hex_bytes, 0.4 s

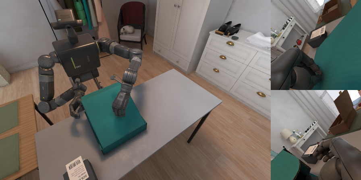R -326 641 458, 74 13 -66, -65 -10 -75, 47, tips 15 15 124, 21 78 125, 4 77 125, -13 79 121, -28 80 110. L -108 625 435, -6 99 -13, 44 14 89, 0, tips 14 -42 124, 22 -51 126, 4 -50 125, -13 -51 122, -28 -52 110. Base. Camera 782, -1 71 71, 100 1 0

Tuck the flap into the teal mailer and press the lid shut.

80FA687AB83A7B277E8238008008008008008008008008008008008008008008008017FC801800800800FFF800800800800800800800800800800800800800800800800800800
